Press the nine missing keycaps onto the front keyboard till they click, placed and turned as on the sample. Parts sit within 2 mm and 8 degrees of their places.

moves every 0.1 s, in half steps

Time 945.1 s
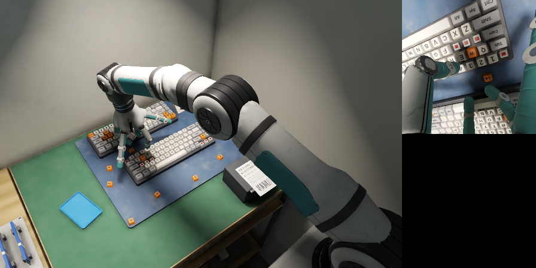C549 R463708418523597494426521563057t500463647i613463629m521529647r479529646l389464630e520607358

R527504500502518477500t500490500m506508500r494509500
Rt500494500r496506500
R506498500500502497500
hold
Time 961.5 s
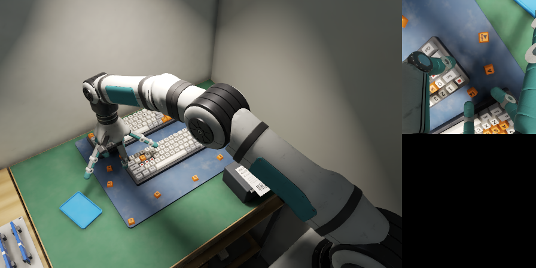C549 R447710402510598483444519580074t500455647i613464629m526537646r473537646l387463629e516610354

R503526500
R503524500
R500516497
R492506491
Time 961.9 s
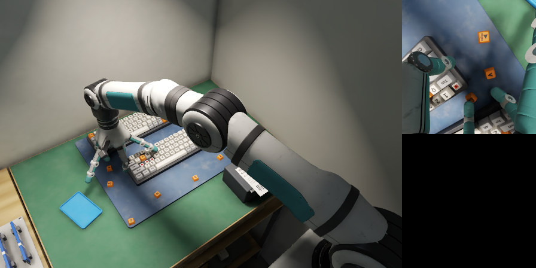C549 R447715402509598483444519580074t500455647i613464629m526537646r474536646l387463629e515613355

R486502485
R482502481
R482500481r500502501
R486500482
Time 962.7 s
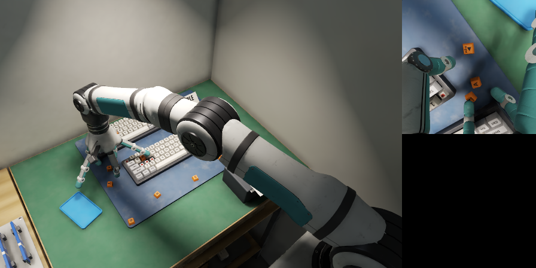C549 R441715398510598484444519580074t500455647i613464629m526537646r474536647l387463629e513616352

R504474498
R504482498r500499499
hold
hold
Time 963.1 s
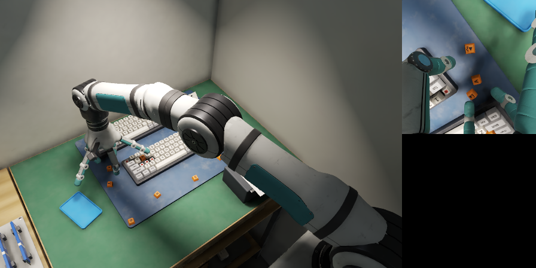C549 R441712398510598483444519580074t500455647i613464629m526537646r474537647l387463629e513614352

hold
R506478508504492504500t500504500m498497500r502496500
R508462518508482509500t500508500m496495500r504494500
R511468536512464516500t500511500m494492500r506491500
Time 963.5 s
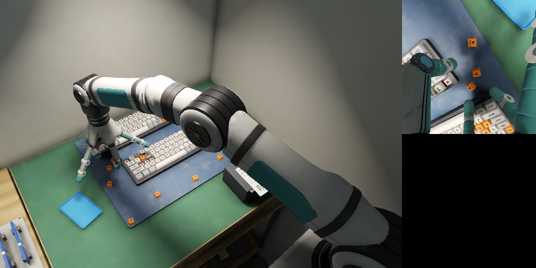C549 R442707401506599488435513575065t500460647i613464629m524534646r476533647l387463629e514609352

R511490548518452519500t500511500m493491500r507491500
R511500545518458516500t500511500m493490500r507490500
R509500529513470512500t500511500m493490500r507490500
R505500515507484507500t500506500m493490500r507491500
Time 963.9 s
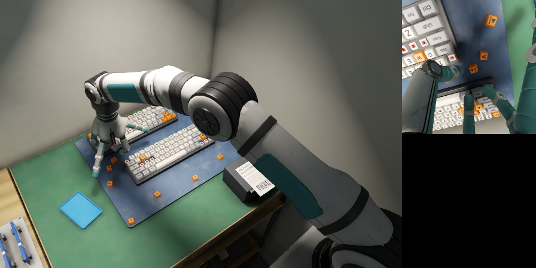C549 R443707409498600500416498555039t500474647i613464629m516523647r484522647l387463629e518601352

Rt500506500m497496500r504495500
R503498500t500504500m497496500r503496500
Rt500507497i499500501m497496497r503495497l502500501
Rt500502500i500499500m499498500r501499500l501500500
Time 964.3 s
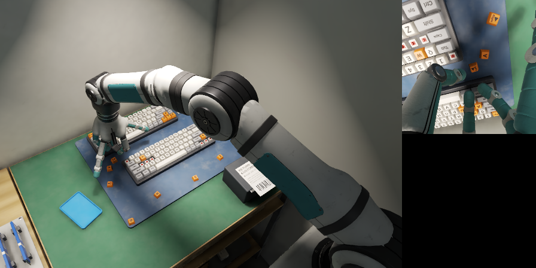C549 R443707409498600500416498554025t500480646i612464629m512517646r488516646l388464630e518601352

Ri500499500l499500500
R504494490500504497500t500494501i500500499m503504501r497504501
R504488477500510494500t500492500m504506500r495506500
R505490459498516490500t500489500m506508500r494509500
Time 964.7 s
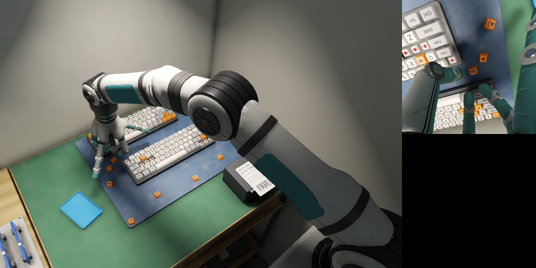C549 R444706406500600500419500558035t500474646i610464632m515521646r485520647l387463629e518600351

R507502444498524487500t500489500i503499497m507509500r493510500
R505516449498522487500t500488500i504499496m507510500r493510500
R504526469498512493500t500489500i504499496m507510500r492510500
R503524487500504497500t500490500i504499496m507509500r493509500
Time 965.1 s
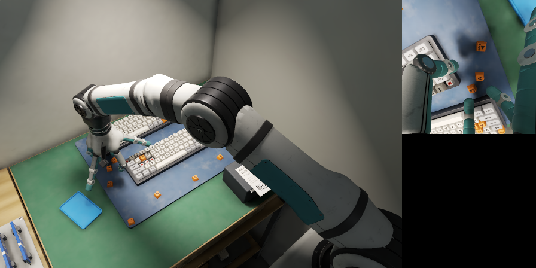C549 R444710397508600498427507568063t500460647i610464632m523531646r477532647l387464629e515600348

hold
hold
hold
Rm500501500
R503504500
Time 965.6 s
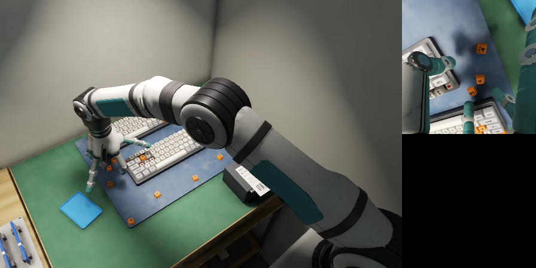C549 R444711397508600498427507568074t500455647i611464631m527536646r474536647l387464629e514601348

R503518500
R501526501
R501526501
R499518499
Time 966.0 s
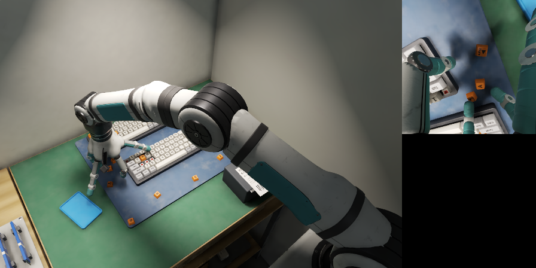C549 R444716397508600498427507568074t500455647i611464631m526536646r473536647l387464629e513604348

R491506495
R484502488
R479500487
R479500487r501502501
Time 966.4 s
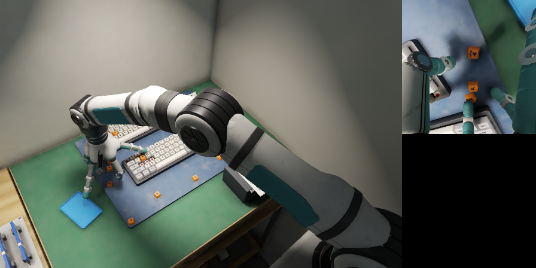C549 R440717396508600499427506568073t500455647i611464631m526536646r473535646l387464629e512607347

R481500488r501503501
R487500491
hold
R503492497
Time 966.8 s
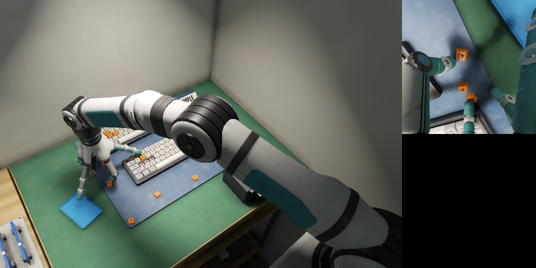C549 R437717394508600499427506568073t500455647i611464631m526536646r474536646l387464629e510610347

R504478498
R503472500
Rr500499500
R506494500
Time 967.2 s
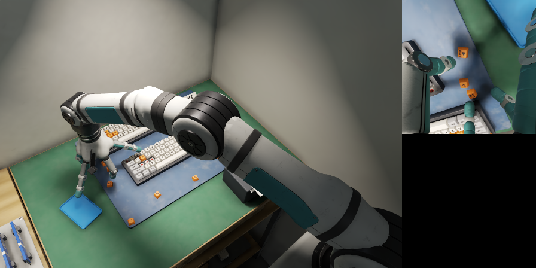C549 R437713394508600498427507568074t500455647i611464631m526536646r474538647l387464629e511607346

hold
hold
R502476504499498501500t500504500i502499498m498497500r502496500
R502460513499492504500t500507500m496495500r504493500
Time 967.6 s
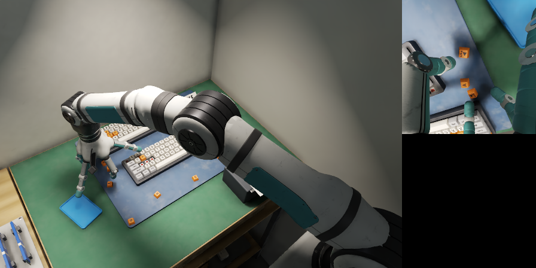C549 R437712395508600498427507568073t500456647i611464631m526536646r474536647l387464629e511606346

R502462534500474508500t500510500m494492500r506491500
R503480551502458513500t500511500m494491500r507491500
R502494552502462513500t500511500i501500499m493490500r507490499
R502500537502472510500t500511500m493490500r507490499
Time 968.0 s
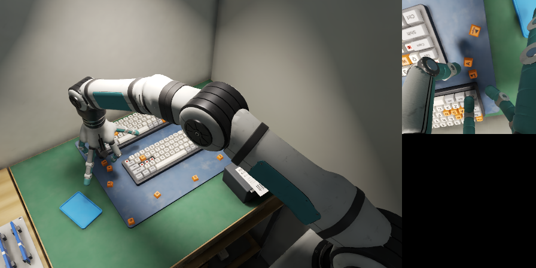C549 R437707404500600500413500549049t500469647i612463630m520527647r481526647l387464629e514605350

R501502517500486506500t500510500m493490500r506491500
R502500504500496503500t500505500m497496500r503496500
R503498500t500504500m497496500r503497500
Rt500506498i501500499m497496498r503496498l502500502
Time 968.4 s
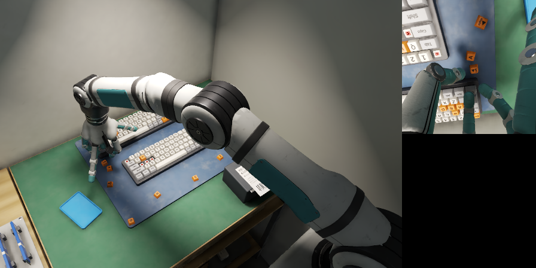C549 R436707406498600500410498543030t500477647i611464631m514519647r486519647l387464629e515605351

Rt500501500i502499498m499499500r501499500l500500501
Ri503499497m499499500r500499500
R509496487500494500500t500494501m503504501r497504501
R516492466500486500500t500492500m504506500r495506500
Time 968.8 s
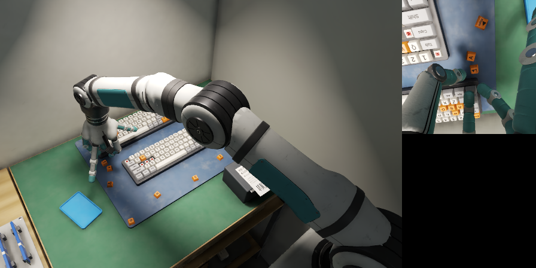C549 R437707405498600500409498541028t500478647i611464631m513518647r487518646l388464630e515604350

R519500461501484501500t500490500m506508500r494509500
R517522469500488500500t500492500m505507500r495507500
R510532485500494500500l498499498
R504518496500498500500
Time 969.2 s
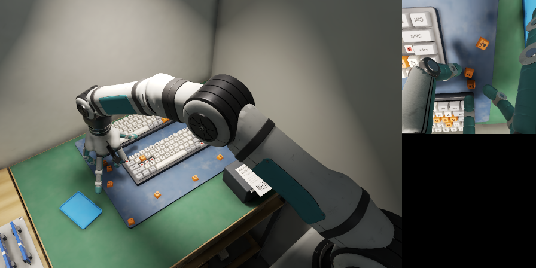C549 R440711399498600500406498533047t500468647i611464631m518525647r481526647l388464630e515599348

Rt500499500
Rl500500499
hold
hold
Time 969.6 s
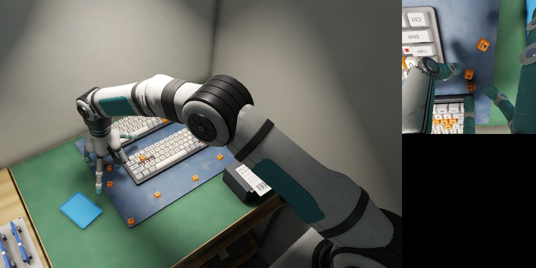C549 R439711399498600500406498533049t500467647i611464631m519526647r481526647l388464630e515599348

R503512500
R503524500l499500500
R501528499l500500501
R501520499l500500501
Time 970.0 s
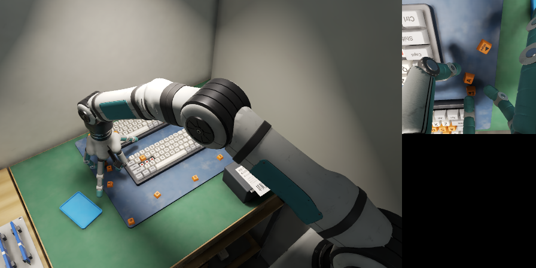C549 R439716399498600500406498533049t500467647i611464631m519526647r481526647l386463628e514602348

R497512495
R489502488
R483500483
R482500481r500502501l499500499
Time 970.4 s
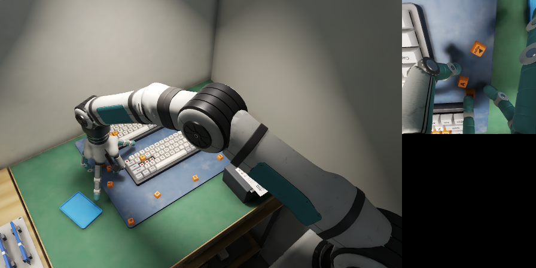C549 R437717397497600501406497533049t500467647i611464631m519526647r481525646l388464630e513604347

R483500483
R486498485r499503501
R492498491l498499498
R500496497
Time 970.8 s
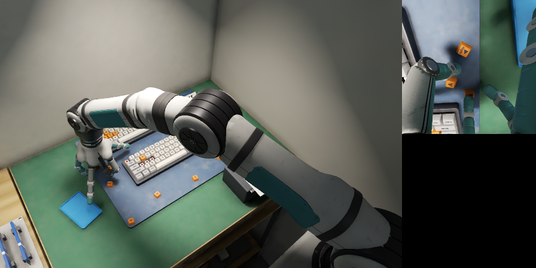C549 R433717394498600501406497533049t500467647i611464631m519526647r481526646l389464631e511606346

R503484500
R504472501l499500499
R503476500r501500500
R504488498r500499500
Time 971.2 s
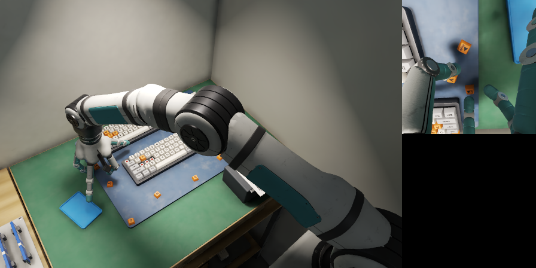C549 R433714394497600500406497533050t500467647i611464630m519526647r480528647l387463629e512603346

hold
Rr500499500
R503494503t500502500i501500499m499499500r501498500
R499474510500504500500t500505500m497496500r503496500
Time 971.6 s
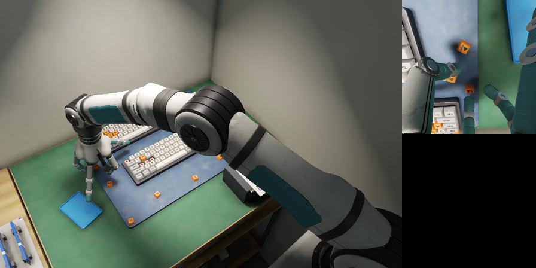C549 R433713394498600500406498533049t500467647i611464631m519526647r480527647l387464629e512603346

R494458522500508500500t500509500m495493500r505493500
R488466535500516500500t500505500m494492500r506491500
R484490542500520500500t500505500m497496500r504496500
R489500528500514500500r502498500
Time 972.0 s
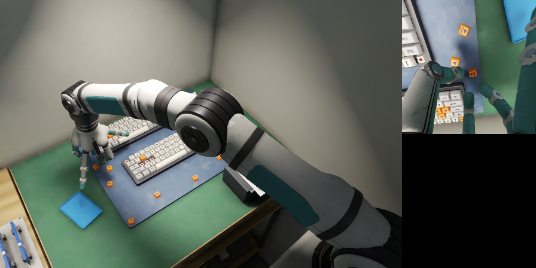C549 R431707401498600500410498543033t500475647i610464632m514519647r486519647l387464629e512608348

Rt500508497i501499499m497495497r504495497l502500502
R503496500t500501500i502499497m499498500r501498500l501500500
Rt500502499m498498499r502497499
R501500499t500508497i500501500m495494497r505494497l502501502
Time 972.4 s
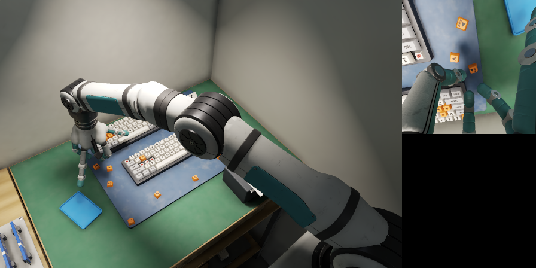C549 R430708402498600501411498545026t500479646i610464632m512517646r488517646l389464631e512610349

R494508495499504501500t500499500i503499497m499500500r500499500l498499498
R487518488499506501500t500505498i502499498m497496498r503496498l498499498
R491534489500504500500t500495502i504498496m503503502r497504502l496499496
R497544495t500497502
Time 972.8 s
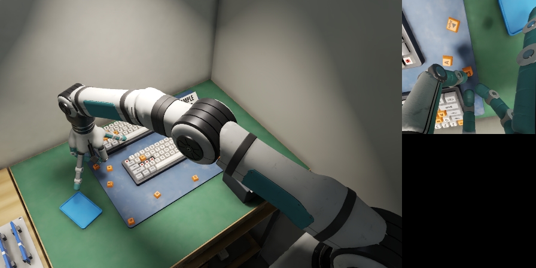C549 R428712400498600500412498547018t500482644i609464633m510514645r490514645l390464632e510615348

R501544499
R501532499i504499496
R504516498l497499497
hold
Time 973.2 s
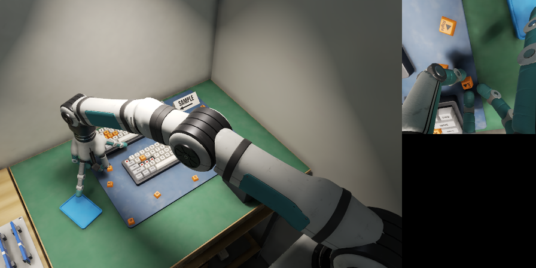C549 R427719400498600500412498547026t500479646i610464632m512517646r488517646l390464632e509620349

R503500500
Rl496499496
hold
Rt500501500i503499497m499500500r501499500l498499498
R503498500t500505500m497497500r503496500l498499498
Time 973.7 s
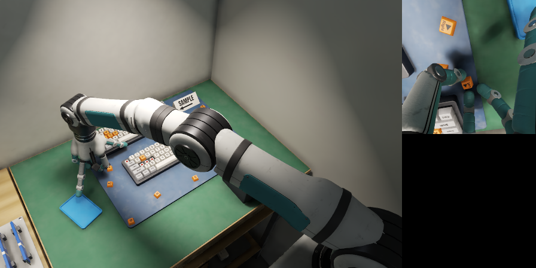C549 R427719400498600500412498547026t500479646i610464632m512517646r488517646l389464631e509620349

Rt500508500m495494500r505493500
Rt500505500m498497500r502497500
Rt500504498i502500499m498497498r502497498l500500499
Rt500506497i498501502m497495497r504495497l504501503
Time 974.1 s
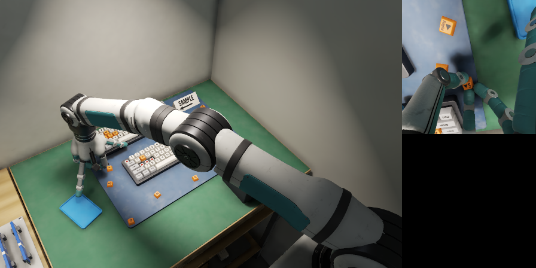C549 R427719400498600500412498547014t500485646i610464632m509512645r491512646l390464632e509620349

Rt500506497i494502505l507502506
Rl506502505
Ri493502505r503495498l504501503
Rt500502499i495502504m499500500r501497498
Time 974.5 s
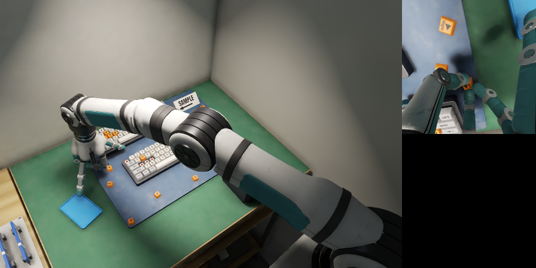C549 R427719400498600500412498547011t500487645i603467637m508510645r492512646l399467639e509620349

Ri496501503l500500499
Ri497501502
R504494498i499500500l496499497
R504478498
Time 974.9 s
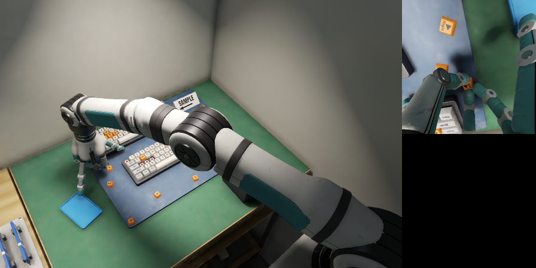C549 R427719400498600500412498547011t500487645i600468640m508511645r491512646l401468641e509620349

R507458501i499500500
R526438507500490500500i497501502
R550430515500478500500
R584450526500460500500
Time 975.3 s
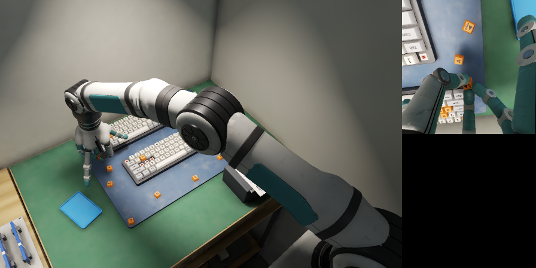C549 R434707402497600500407497537011t500487645i598468641m508511645r491512646l399467639e513607349

R613482536501444499500
R624500541501438499500t500503498i498501501m498499499r502496498l498499498
R624502541503436500500t500504498i497501501m498498499r503495498l499500499
R624502541503436500500i496501502l500500499
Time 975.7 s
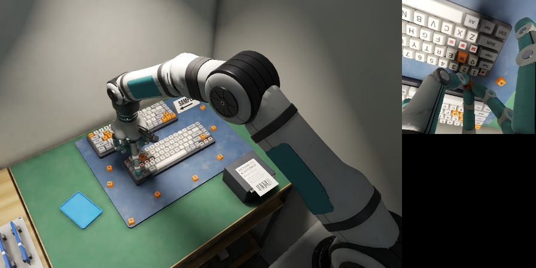C549 R460707410497600501400497492011t500487645i595469642m507510645r491512646l401468641e524590352

R626502539501436499500i495501502l499500499
R624502541501438499500i496501502r503495497l498499499
R624502541501438499500i496501502m498498499
R624502541501436499500l497499498
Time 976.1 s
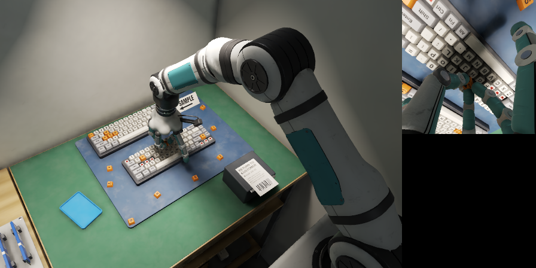C549 R487707419497600500415498448010t500487645i591470644m507510645r492511646l401468641e537580356

R623502540501436499500i498501501
R618504538501440499500
R608506535501446499500
R575518524501460499500
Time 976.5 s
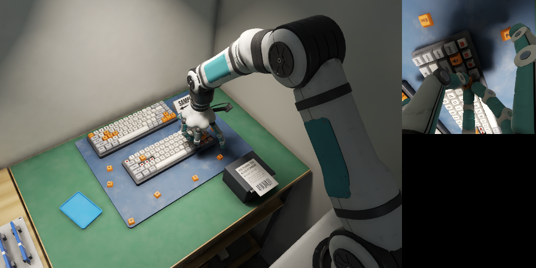C549 R511709426497600500443499418010t500487645i589471645m507510645r491511646l400468640e548576361

R542526513501476499500
R517520505
Rt500503499m499499499r503496498
Rt500502499i503499499m499500499r502496498l498499499
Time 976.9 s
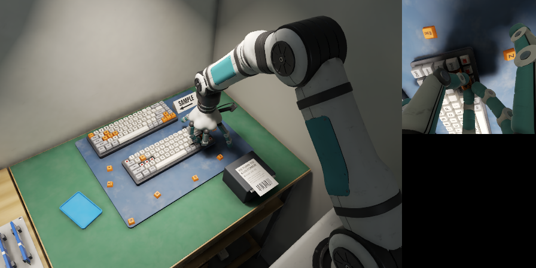C549 R514712427498600500449499414010t500487646i589471645m507510645r492511646l400468640e550578363

Rt500503499m498499499
R500500497500502500500t500504498
R501494493500510500500i499500500l500500499
R501490487499518501500i498501501r503495498
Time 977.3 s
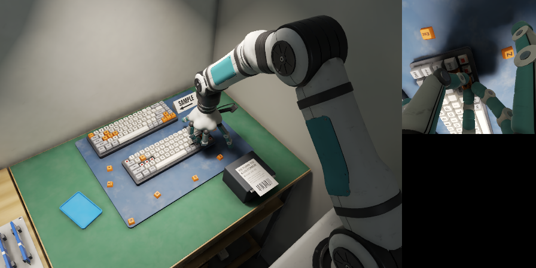C549 R514712426498600500445499416010t500487646i591470644m507510645r491511646l401468641e550577362

R501490490499514501500l499500499
R501494496500506500500t500502499i502500499m499500500r503496498l496499497
Ri504499498l494498496
Rr503496497
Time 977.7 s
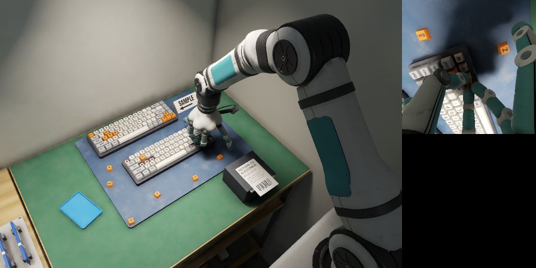C549 R514711425498600500441499419011t500486646i593470643m507510645r491511647l401468641e550576362

Ri504498498l494498496
hold
hold
R501500499500498500500
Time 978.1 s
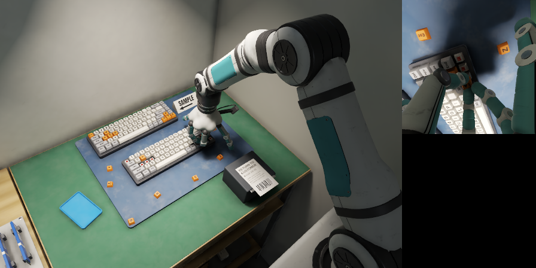C549 R514711425498600500442499419011t500486646i596469642m507510645r491511646l398467638e550576362

hold
R501500499
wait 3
Rm500500499r502497498
R501500499500502500500t500501500m500499500r501499500
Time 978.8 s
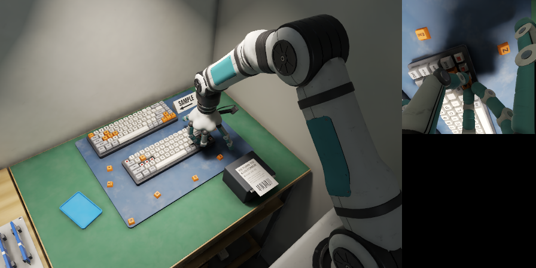C549 R514711425498600500442499418011t500486646i596469642m507510645r491511646l397467638e550576362

Rt500499500m500501500r500501500
Rm500501500
Rt500499500m501501500r499501500
R503498500t500499500m501502500
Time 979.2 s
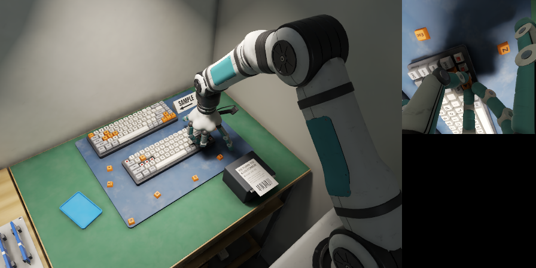C549 R514712425498600500441499419013t500485646i596469642m507510645r491512647l397467638e550577362

R503494500t500498500r498501500
R503490500m501502500
R501490499i507498495m502502501r499502500l496499497
Rt500499500i512496492m502502501l495498496
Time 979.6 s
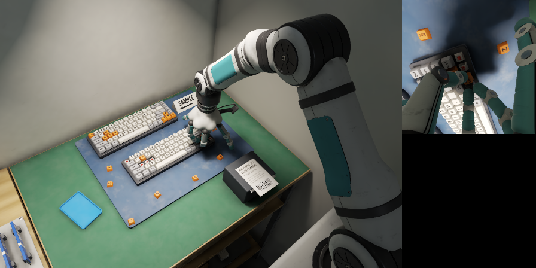C549 R514710425498600500441499419017t500483646i597468641m509512645r489513646l397466638e550576361

Ri513496491m502502501
Ri510497492l496499496
Rt500499500i506498495m501501501l496499496
hold
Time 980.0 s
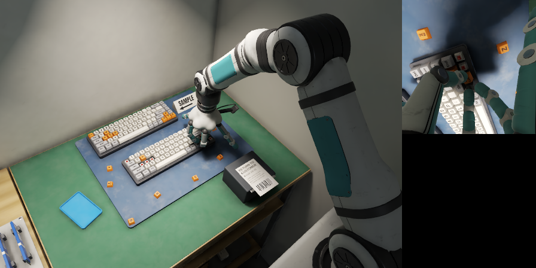C549 R514710425498600500441499419019t500483646i609465633m510514646r489514647l394465635e550576361

R503500503t500503500i504499496m499498500r502497500l494498494
R503500511t500504500m497496500r503496500
R503498511
R502498507t500504500m497496500r503496500
